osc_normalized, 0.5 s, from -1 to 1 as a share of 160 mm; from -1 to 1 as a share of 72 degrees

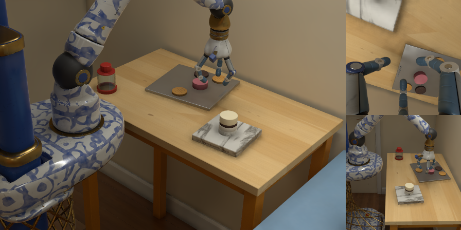R 531 -145 107, -1 0 -100, 5 100 0, 62, tips 0 -39 142, 34 19 141, -34 19 141. Base. Camera -833 -1160 983, 64 57 -52, 67 -74 2

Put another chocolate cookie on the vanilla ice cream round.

[0.467, 0.569, -0.073, -0.004, -0.001, -0.086, 0.12, 0.000, 0.000, 0.000, 0.000, 0.000, 0.000, 0.000, 0.000, 0.000, 0.000, 0.000, 0.000]
